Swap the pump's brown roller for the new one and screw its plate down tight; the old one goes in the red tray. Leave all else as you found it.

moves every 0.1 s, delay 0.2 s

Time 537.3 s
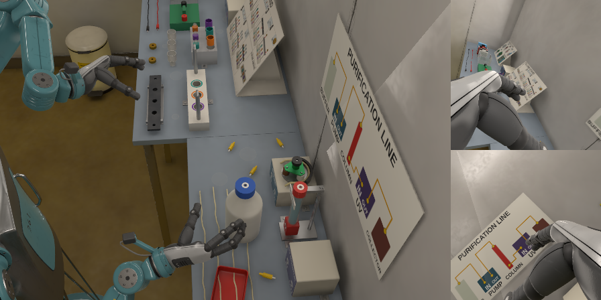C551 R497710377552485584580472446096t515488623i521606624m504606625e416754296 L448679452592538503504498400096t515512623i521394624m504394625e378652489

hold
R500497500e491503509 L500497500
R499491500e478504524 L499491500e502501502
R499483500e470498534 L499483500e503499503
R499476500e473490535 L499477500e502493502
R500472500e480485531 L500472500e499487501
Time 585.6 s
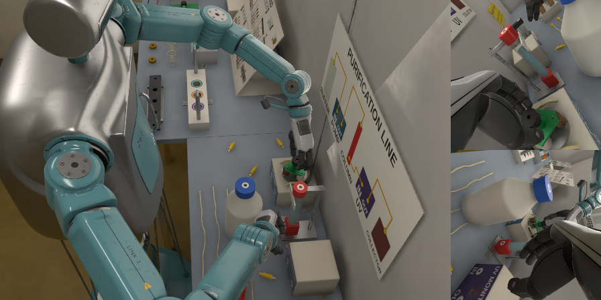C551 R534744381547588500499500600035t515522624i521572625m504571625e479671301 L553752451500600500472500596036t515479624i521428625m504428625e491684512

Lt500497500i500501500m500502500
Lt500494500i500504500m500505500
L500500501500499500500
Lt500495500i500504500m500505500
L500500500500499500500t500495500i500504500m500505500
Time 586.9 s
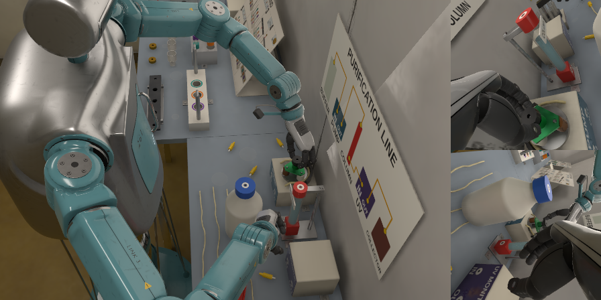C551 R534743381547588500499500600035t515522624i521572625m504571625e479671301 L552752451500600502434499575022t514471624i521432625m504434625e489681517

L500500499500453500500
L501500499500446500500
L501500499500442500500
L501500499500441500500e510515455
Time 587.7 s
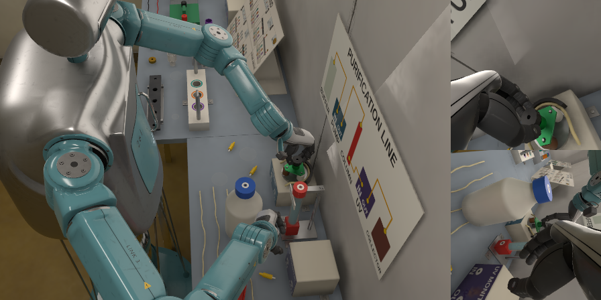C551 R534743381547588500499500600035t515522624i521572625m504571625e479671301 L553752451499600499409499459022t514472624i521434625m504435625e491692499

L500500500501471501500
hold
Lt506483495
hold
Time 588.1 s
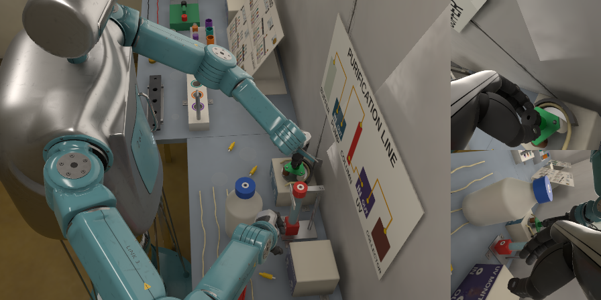C551 R534744381547588500499500600035t515522624i521572625m504571625e479671301 L553752450500600500460500408022t513472624i521434625m504435625e494692480

L500500500500500500500
hold
hold
hold
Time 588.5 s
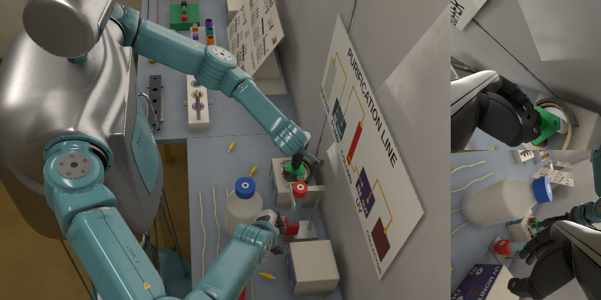C551 R534743381547588500499500600035t515522624i521572625m504571625e479671301 L553752450500600500463500407022t514472624i521434625m504435625e494692479

L501500500t505484496i499508498
Lt503493498i500504499m500502499
L501500500500504501500t500501500i501500500m500499500
L501500500500523501500i500499500
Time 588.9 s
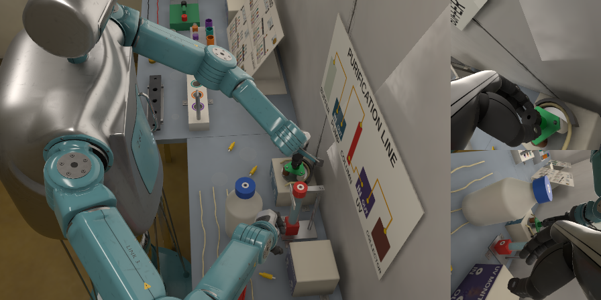C551 R534743381547588500499500600035t515522624i521572625m504571625e479671301 L553752450501600500463500407022t514472624i521434625m504435625e494692480

L501500500500544501500t500501500i500498500m500498500
L499501501500555501500t500502500i500497500m500498500e496495557
L498501501500558501500t500503500i500496500m500497500
L498501501500558501500t500504500m500495500
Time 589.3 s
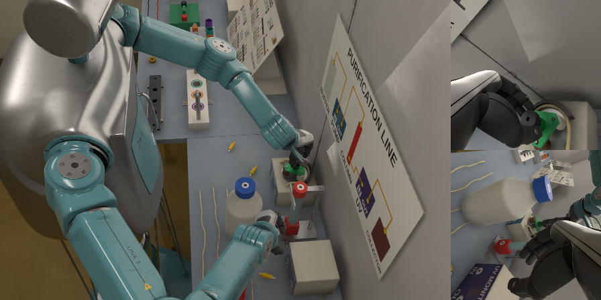C551 R534744381547588500499500600035t515522624i521572625m504571625e479671301 L553752450500600500428500430027t515475624i521432625m504433625e493693489

L498501501500558501500e490485546
L499500501500557501500
L499500501500555501500i500499500
L500500501499547500500e501476516
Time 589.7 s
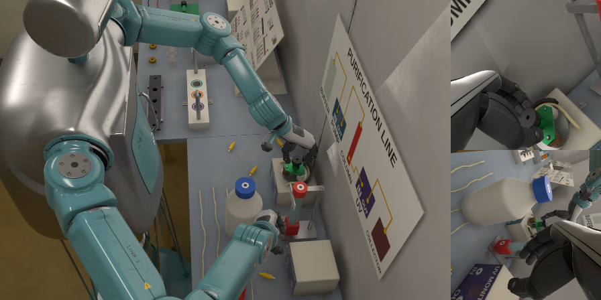C551 R534743381547588500499500600035t515522624i521572625m504571625e479671301 L552752450500600501400500506035t515478624i521429625m504429625e490688510

L501500501499538500500t500499500
L502499502499533500500
L501499501500531500500
L502499501500531500500
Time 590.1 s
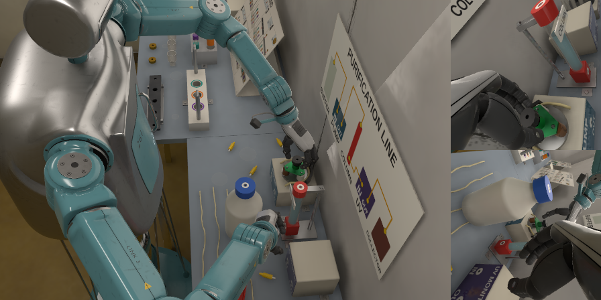C551 R534744381547588500499500600035t515522624i521572625m504571625e479671301 L552752450500600501423499564035t515479624i521428625m504428625e489679518

L501499500500532500500
L500500499500532500500e500523483
L499500500499524500500
L499501500
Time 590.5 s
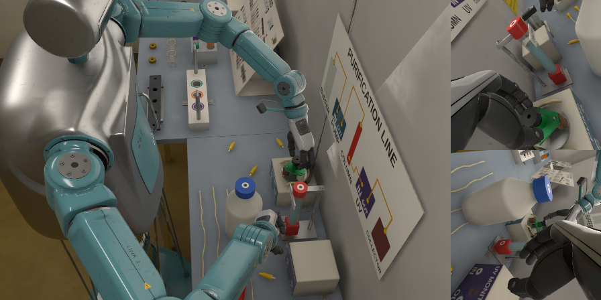C551 R534743381547588500499500600035t515522624i521572625m504571625e479671301 L553752451500600501459499591035t515478624i521428625m504428625e490681515

hold
hold
Lt500498500i500501500m500501500
Lt500495500i500505500m500505500
L500500501501499500500t500495500
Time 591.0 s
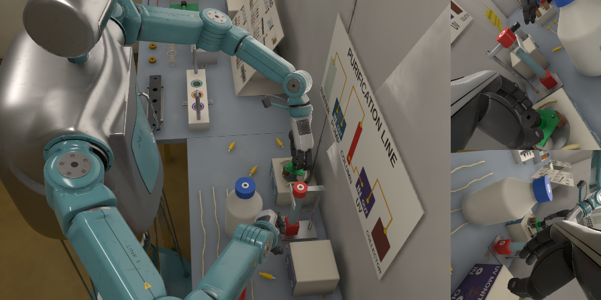C551 R534743381547588500499500600035t515522624i521572625m504571625e479671301 L552752451500600500473500596035t515478624i521428625m504428625e490685511

Lt500495500i500505500m500505500
L499499500500499500500t500495500i500505500m500505500
L500500500500497500500t500500499i499500500m500506500
L500500500500485500500t501495499i499504499m500502499
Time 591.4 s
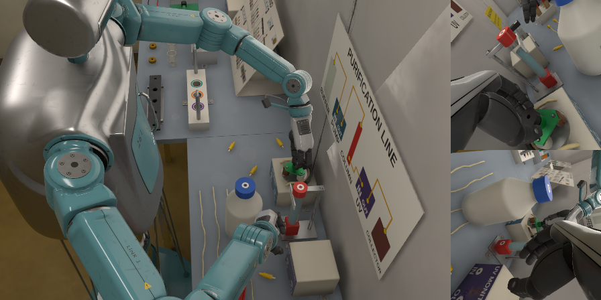C551 R534743381547588500499500600035t515522624i521572625m504571625e479671301 L552752451500600501472499596026t515473625i522432626m504433626e491685511

L500500501500472500500t501488497i499507498m500503498
L499500501500466500500t502484496i500510497m500503498
L499500500500465500500t502485496i500511497m500505498e496495511
L500500499500465500500
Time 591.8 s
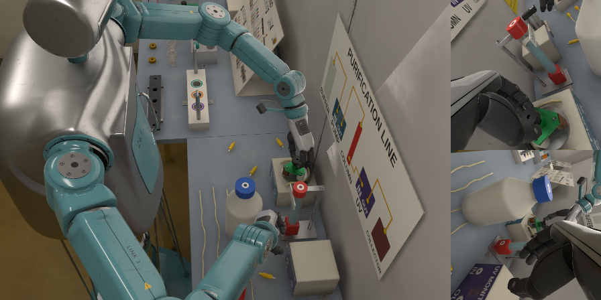C551 R534744381547588500499500600035t515522624i521572625m504571625e479671301 L552752451500600501448499585023t515471624i521433626m504434625e489683515

L500500499499464500500
L500500499499460500500m501505498
L501500499500451500500
L501500500500445500500e506518473
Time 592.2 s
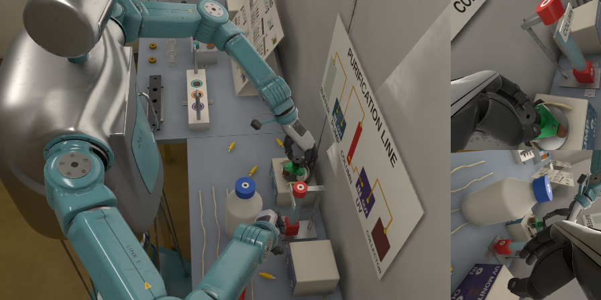C551 R534743381547588500499500600035t515522624i521572625m504571625e479671301 L552752451499600501413499549022t514471624i522433625m504434625e488683518

L501500500500442499500
L502500500500442500500
L502500500500442500500e510510448
L501500500501442500500
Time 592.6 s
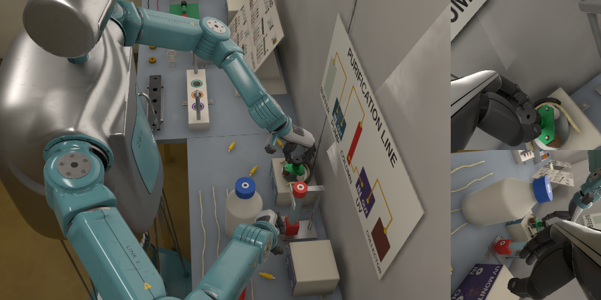C551 R534744381547588500499500600035t515522624i521572625m504571625e479671301 L552752450500600500403499474022t514471624i522434625m504435625e489691508

L501499501501442500500
L501500501501454500500
L500500501501476500500t504484496i499508498
hold
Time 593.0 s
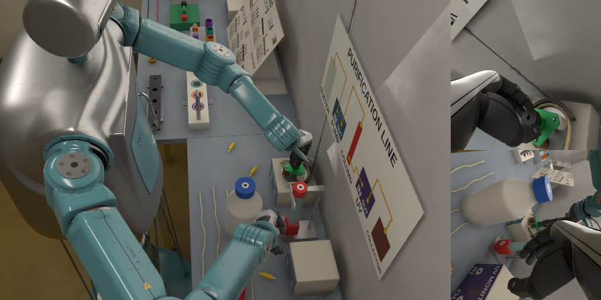C551 R534743381547588500499500600035t515522624i521572625m504571625e479671301 L553752450500600499452499412022t514472624i522435625m504435625e493694486

hold
hold
Lt503488497i499506498m500502499
L501500501500505501500t501496499i500502499m500501499
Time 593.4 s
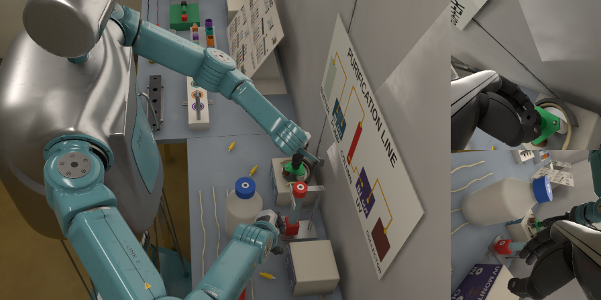C551 R534743381547588500499500600035t515522624i521572625m504571625e479671301 L553752450500600500463500407022t514472624i522434625m504435625e493694479

L501500501500524501500t500501500i500499500m500499500e501500527
L500500501500545500500t500501500i500499500m500499500
L499500500500556500500t500501500i500498500m500498500
L499501500500558501500t499501500i500497500m500497500e492491557
L499500500500559501500t499504500i500495500m500495500
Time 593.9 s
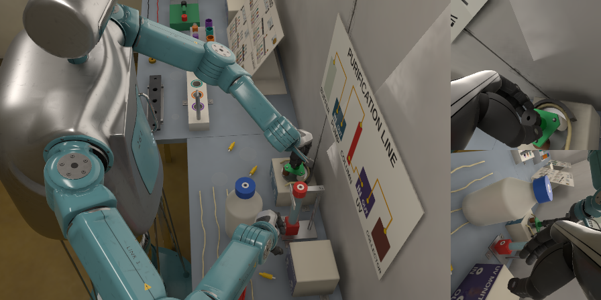C551 R534744381547588500499500600035t515522624i521572625m504571625e479671301 L553752450500600500436500423026t515475625i522433625m504434625e493694489

L498500500500559501500t499504499
L498500501500558501500m500497500e492482539
L498500501499556501500t500501500
L499500500499548500500t501500500e501475517
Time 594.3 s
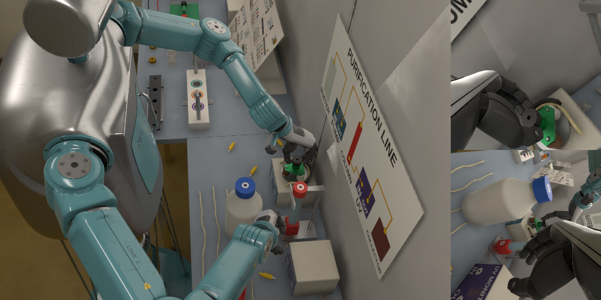C551 R534743381547588500499500600035t515522624i521572625m504571625e479671301 L553752450500600501400500495033t514478625i522429625m504430625e489690510

L500499500499539500500
L501499501499534500500
L501499501499533500500
L502499501499533500500
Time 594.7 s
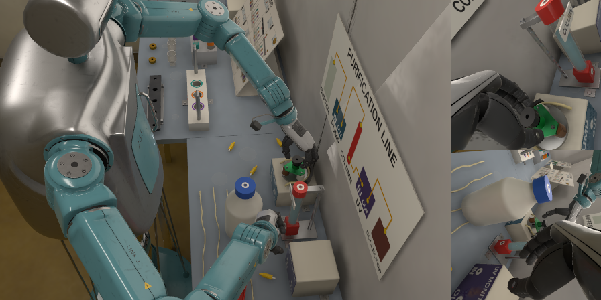C551 R534743381547588500499500600035t515522624i521572625m504571625e479671301 L552752451500600502416499554036t515479624i522428625m504428625e489681518

L501500500500533500500
L500500499500532500500e503517482
L499499499499522500500
L499500499
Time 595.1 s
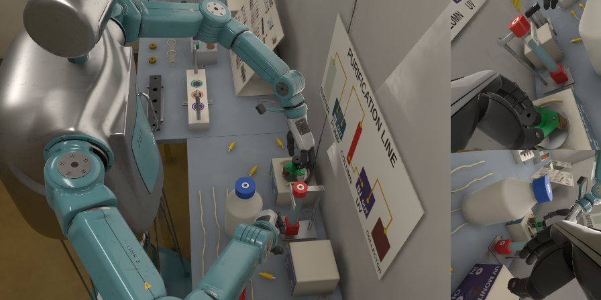C551 R534743381547588500499500600035t515522624i521572625m504571625e479671301 L553752451500600501455499589035t515478624i522428625m504428625e490682515

L500500500500502499500
hold
hold
Lt500496500i500505500m500504500
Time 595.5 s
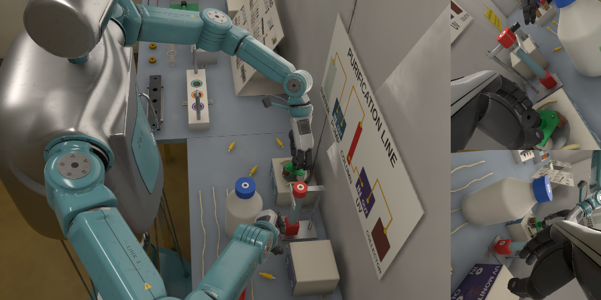C551 R534743381547588500499500600035t515522624i521572625m504571625e479671301 L552752451500600500474500596035t515478624i522428625m504428625e491685511

L500500500500499500500
Lt500496500m500504500
L500500500500499500500t500497500i500505500m500504500
Lt500497500i499500500m500504500
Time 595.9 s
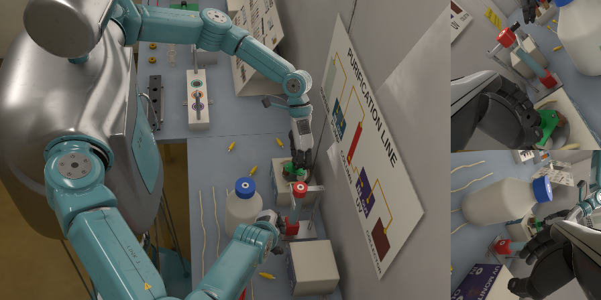C551 R534743381547588500499500600035t515522624i521572625m504571625e479671301 L552752451500600500473500596030t515476624i522431625m504431625e490685511

L500500500500497500500t500497500m500504500
L500500501501485501500t500501500i500502499m500499500
L500500501501472500500t500495499i500507499m500501500
L499500501500466500500t501491498i500509498m500503499
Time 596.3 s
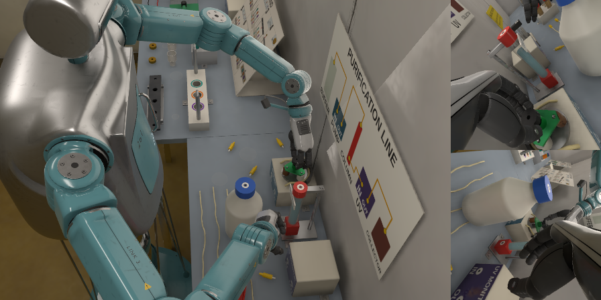C551 R534744381547588500499500600035t515522624i521572625m504571625e479671301 L552752451500600500469500595026t515474624i521432626m504434625e490685512

L499500500499465500500t501488497i499510498e495496512
L500500500499465500500t502488497i499510497m500505498
L500500500500465500500t502488497i499511497m500506498
L500500500500460500500
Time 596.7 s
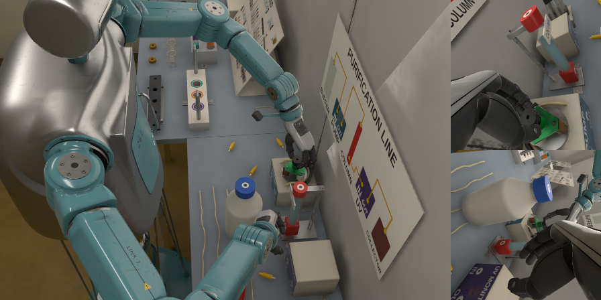C551 R534743381547588500499500600035t515522624i521572625m504571625e479671301 L552752451499600501433499575023t515472624i522434625m504433626e489682517

L501500500500452500500
L501500501500447500500
L501500501500445500500e508516466
L501500501501444499500
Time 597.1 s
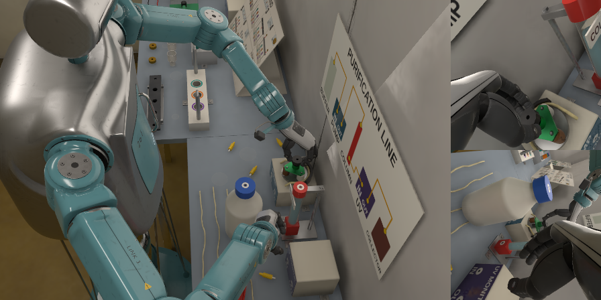C551 R534744381547588500499500600035t515522624i521572625m504571625e479671301 L552752450499600500401499517022t515472624i521434625m504434625e488687515

L501500501501444499500t501490497i499509497m501503498
L500500501500444500500t501491498i499506498m501502499e508507447
L500500501500445500500t501489497i499507498
L499499501501456500500t502487497i499508498m500503499
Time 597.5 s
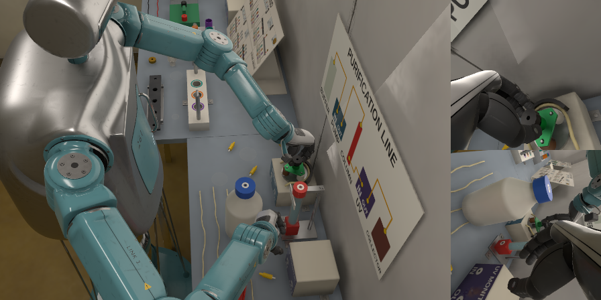C551 R534743381547588500499500600035t515522624i521572625m504571625e479671301 L553752450500600499419499441023t515473624i521435625m504435625e491694499

L499498501501472500500t502486496i500509498m500504499
L499498501501487500500
hold
L500498500500500500500
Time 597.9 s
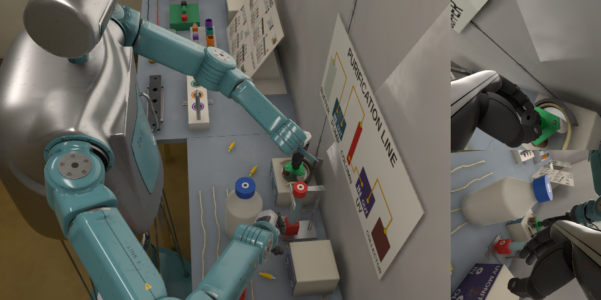C551 R534744381547588500499500600035t515522624i521572625m504571625e479671301 L553751450500600499462499408023t515472624i522435625m504435625e493694480

hold
hold
Lt501491498i499507498m500502499
L500498501500505500500t500497500i500502500m500501500
L500498501500524500500t500501500i500499500m500499500
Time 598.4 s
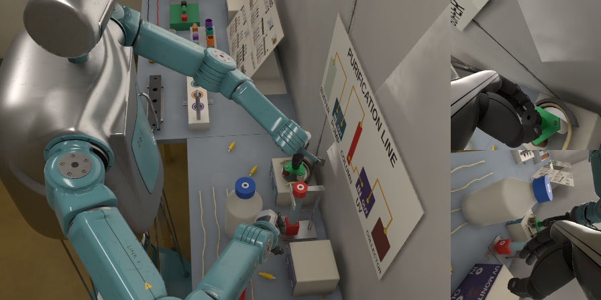C551 R534744381547588500499500600035t515522624i521572625m504571625e479671301 L553751450500600500463500407022t515472624i522435626m504435625e493694479

L500499500500544500500t500501500i500498500m500498500e498500549
L499499500500555500500t500501500i500498500m500498500
L498500500500558500500t499502500i500497500m500497500
L499500500499559500500t499504500i500496500m500496500e490488554
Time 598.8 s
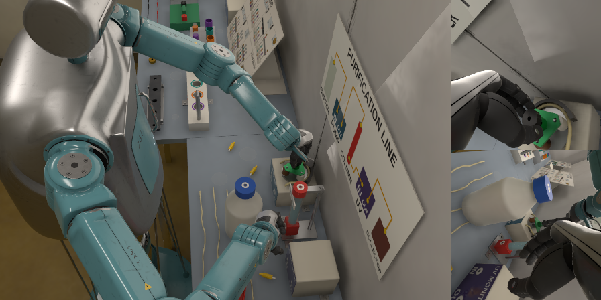C551 R534744381547588500499500600035t515522624i521572625m504571625e479671301 L553751450500600500436500423026t516475624i522433626m504434625e492694489

L499500500499558501500t499504499
L499500500500557501500t500502500i500497500m500497500
L498501500499556500500i499498500e496479528
L499500501499548500500
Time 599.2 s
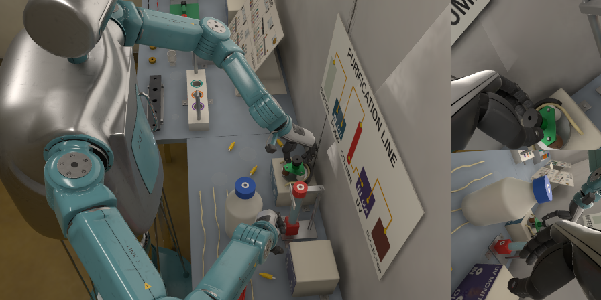C551 R534743381547588500499500600035t515522624i521572625m504571625e479671301 L553751451500600501401500485032t515477624i522430626m504430625e489690510

L501499501499540500500e504478508
L501499501499535500500
L502499501499533500500
L501499500500533500500
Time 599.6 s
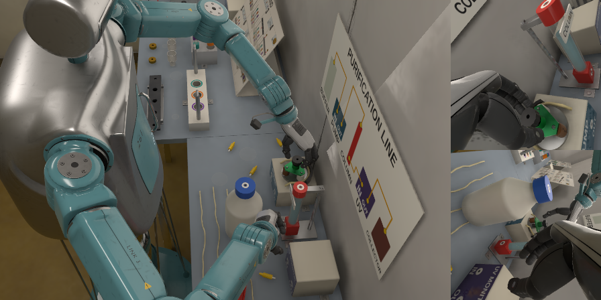C551 R534744381547588500499500600035t515522624i521572625m504571625e479671301 L552751451499600501416499555035t515478624i521428626m504428625e489682518

L500500500500534500500
L500500499499532500500
L499500499499520500500
hold
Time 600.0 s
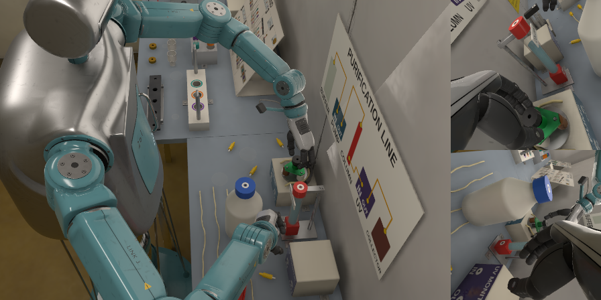C551 R534743381547588500499500600035t515522624i521572625m504571625e479671301 L552751451500600501457499590035t515478624i521428626m504428625e490682515

hold
hold
Lt500499500i500502500m500501500
Lt500495500i500506500m500505500
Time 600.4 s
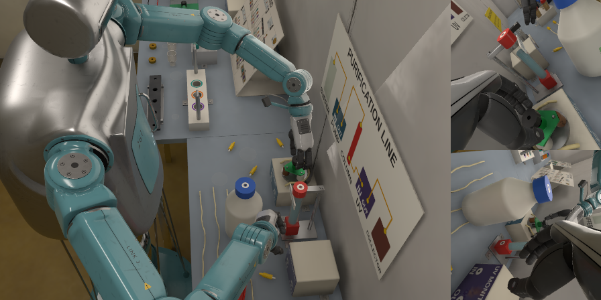C551 R534743381547588500499500600035t515522624i521572625m504571625e479671301 L552751451500600500473500596035t515478624i521428626m504428625e491684512

L500501500i500506500
Lt500495500i500507500m500505500
L500502500500499500500t500496500i500502500m500505500
Lt500496500m500505500
L500501501500496500500t500499500i500503499m500501500
